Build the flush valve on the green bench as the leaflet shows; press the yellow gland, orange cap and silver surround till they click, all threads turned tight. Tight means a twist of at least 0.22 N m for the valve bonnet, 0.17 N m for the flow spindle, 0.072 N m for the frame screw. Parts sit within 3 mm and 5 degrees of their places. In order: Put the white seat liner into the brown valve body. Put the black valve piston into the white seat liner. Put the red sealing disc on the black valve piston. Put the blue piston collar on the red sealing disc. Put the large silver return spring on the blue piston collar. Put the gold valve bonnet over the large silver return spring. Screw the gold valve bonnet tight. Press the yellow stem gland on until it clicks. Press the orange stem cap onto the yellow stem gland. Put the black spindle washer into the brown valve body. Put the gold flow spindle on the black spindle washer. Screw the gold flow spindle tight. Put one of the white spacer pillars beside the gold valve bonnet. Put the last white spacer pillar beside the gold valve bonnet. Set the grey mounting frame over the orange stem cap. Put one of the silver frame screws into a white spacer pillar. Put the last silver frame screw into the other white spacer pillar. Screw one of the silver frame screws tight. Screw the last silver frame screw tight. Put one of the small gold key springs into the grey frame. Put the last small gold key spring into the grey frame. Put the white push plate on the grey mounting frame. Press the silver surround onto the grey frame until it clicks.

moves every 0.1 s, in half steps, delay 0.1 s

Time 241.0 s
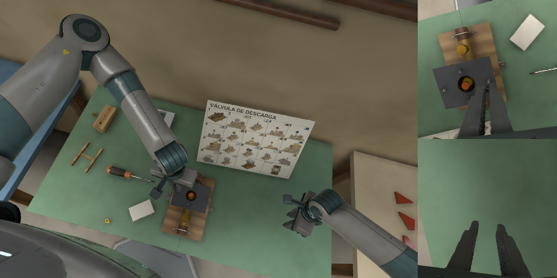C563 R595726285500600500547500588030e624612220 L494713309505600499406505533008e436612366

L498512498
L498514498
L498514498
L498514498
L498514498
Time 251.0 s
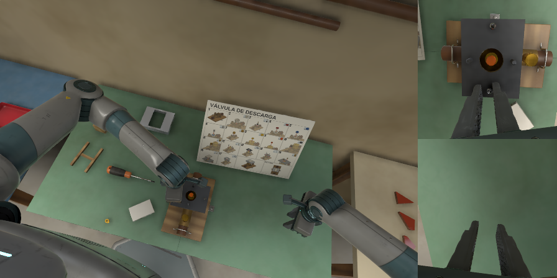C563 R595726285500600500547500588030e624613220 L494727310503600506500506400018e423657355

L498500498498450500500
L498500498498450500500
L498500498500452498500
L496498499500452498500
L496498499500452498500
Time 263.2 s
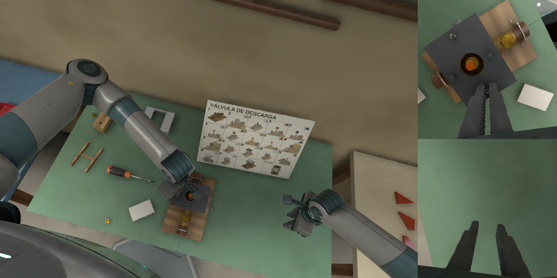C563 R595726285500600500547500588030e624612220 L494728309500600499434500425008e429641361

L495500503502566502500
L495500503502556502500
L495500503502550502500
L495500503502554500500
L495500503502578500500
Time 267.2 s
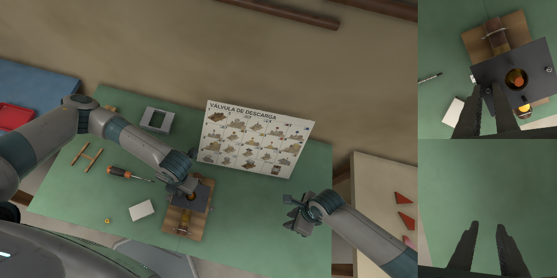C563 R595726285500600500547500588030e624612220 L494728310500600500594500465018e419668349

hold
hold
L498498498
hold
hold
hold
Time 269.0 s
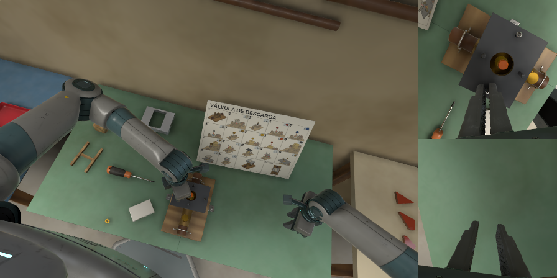C563 R595726285500600500547500588030e624613220 L494727310501600499529499404008e423655356

L494500501500650502500
L494500501502648502500
L494500501502648500500
L495500503502648500500e537428516
L495500503502648500500
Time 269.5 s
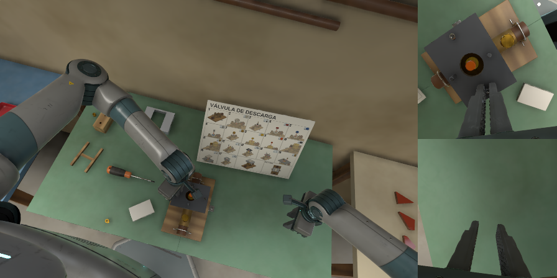C563 R595726285500600500547500588030e624612220 L494727309500600500433500425008e429641361

L495500503502648502500
L495500503502648502500
L495500503502650500500
L495500503502650500500
L497500505502650500500
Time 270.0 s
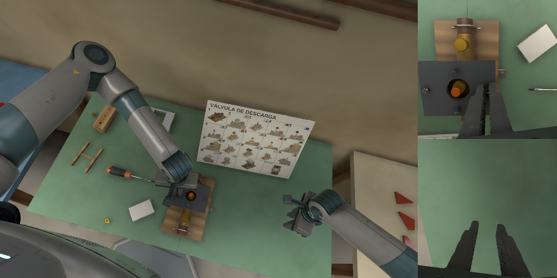C563 R595726285500600500547500588030e624612220 L494728309500600499402500518007e436628363

L497500505502648500500
L497500503502648500500
L497500503502648500500
L497500503502650500500
L498500502502634500510
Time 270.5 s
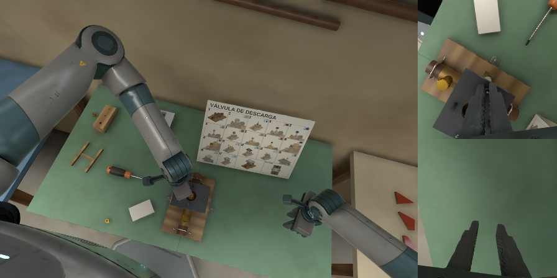C563 R595726285500600500547500588030e624612220 L494728309500600499464501593007e445615362

L498500502502558500500
L498500500500470500500
L498498498500400500500
L496498499500368500500e461554511
L496498499502356500500
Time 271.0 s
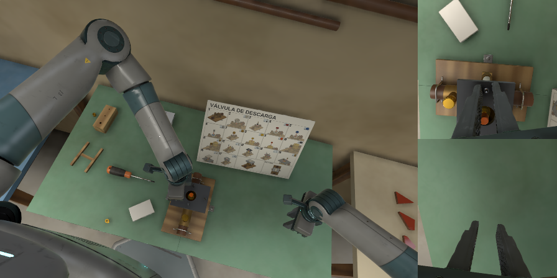C563 R595726285500600500547500588030e624612220 L494728310500600499492500600017e447611362

L498500498502352500500
L498500498500352500500
L498500498500352500500
L498498500500352500500
L498498500502350500500
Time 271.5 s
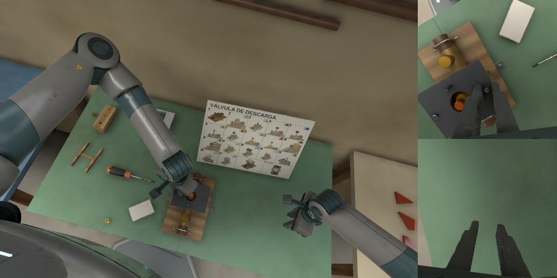C563 R595726285500600500547500588030e624613220 L494728310500600500412500547017e439624363

L498498498502350500500e466562494
L496500499500350500500
L498500498500352500500
L498500498500352500500
L498498498500352500500
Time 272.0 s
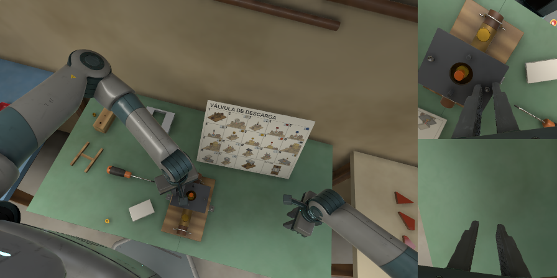C563 R595726285500600500547500588030e624612220 L494728310500600500414500448017e431637362

L498498498502352500500
L496498499502350500500e474564477
L496500499500350500500
L498498498500350500500
L498498498500352500500
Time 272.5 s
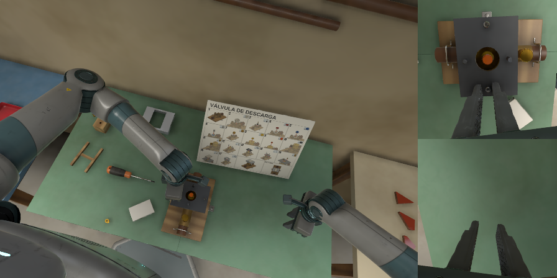C563 R595726285500600500547500588030e624612220 L494727310500600500500500400017e424650358

L498498498500352500500
L498500500500352500500e479566464
L498500498500352500500
L498500500502358500500
L496500499502396500500
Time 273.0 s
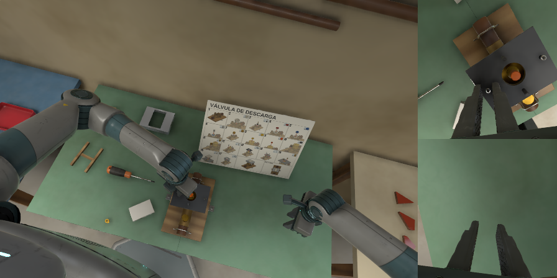C563 R595726285500600500547500588030e624612220 L494727310500600500585500448017e420664351

hold
L498498498500476500500
hold
hold
hold
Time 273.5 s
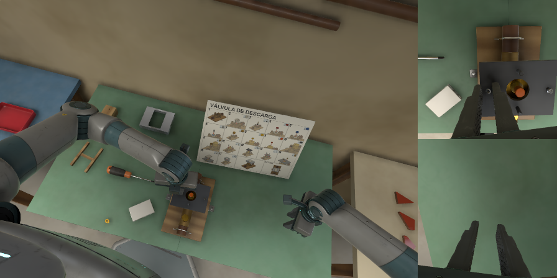C563 R595726285500600500547500588030e624612220 L494727310500600500600500491017e418671347

L498500498
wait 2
L498500498500508500483
L498500498500546500500
L498500498500590500500e513454532
L496500499500624500500
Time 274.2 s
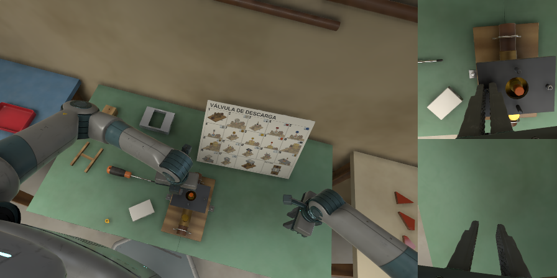C563 R595726285500600500547500588030e624612220 L494728310500600500598500479008e418670347

L496500499500640500500
L494500499500646500500e524426542
L494500499500648500500
L494500499502648500500
L494500499502648500500
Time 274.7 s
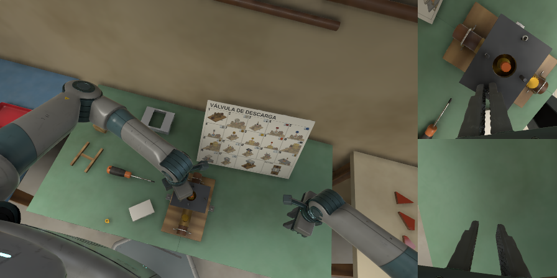C563 R595726285500600500547500588030e624612220 L494728310500600500539499408008e422657355

L494500501502648502500
L492500502502648502500e535426527
L492500502502650502500
L493500504502650502500
L493500504502650502500
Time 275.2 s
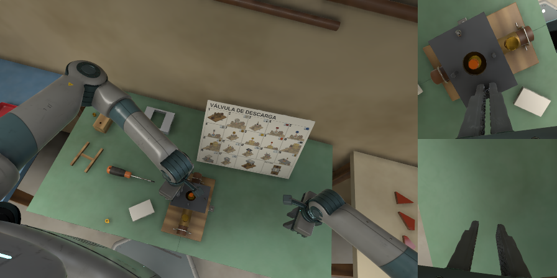C563 R595726285500600500547500588030e624613220 L494728309501600499441500419008e428643361

L495500503502648502500
L495500503502648500500
L495500503502648500500
L495500505502648500500e544426504
L495500505502648500500
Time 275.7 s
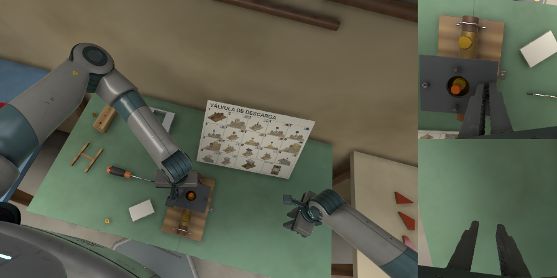C563 R595726285500600500547500588030e624613220 L494728309500600499400500508008e435630363

L497500505502648500500
L497500505502650500500
L497500505502650500500
L497500505502650500500
L498500502502648498500
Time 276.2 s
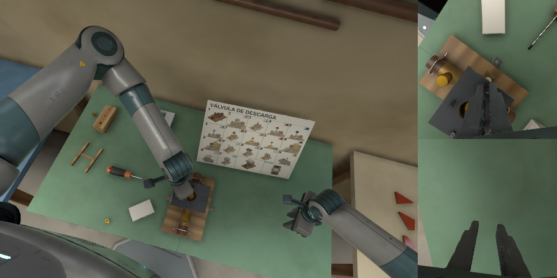C563 R595726285500600500547500588030e624613220 L494728309500600499455501590008e443617363

L498500502502634498510
L498500502502558500500
L498500500502470500500
L498498498502400500500
L495498497502366500500
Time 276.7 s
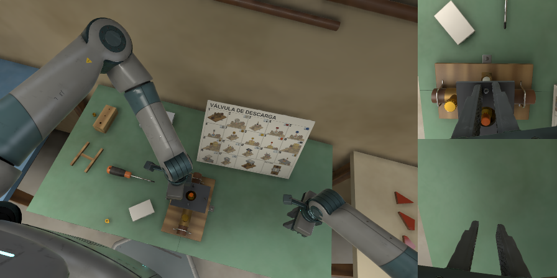C563 R595726285500600500547500588030e624613220 L494728310500600500501500600018e449609361

L496498499500356500500
L498498498500352500500
L498498500500352500500
L498498500502352500500
L498500498502352500500e463564498
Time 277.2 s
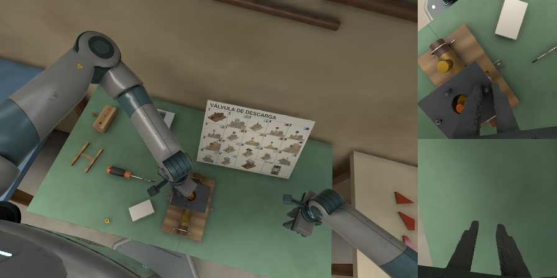C563 R595726285500600500547500588030e624613220 L494728310500600499417500555018e440621363

L498500498502350500500
L498500498500350500500
L498498498500350500500
L498498498500352500500e467564489
L498498498502352500500
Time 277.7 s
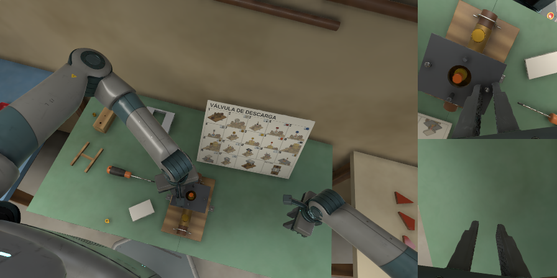C563 R595726285500600500547500588030e624612220 L494728310500600500410500457018e432634363

L496500499502352500500
L498500498500352500500
L498500498500350500500e470566478
L496498501500350500500
L498498500500350500500
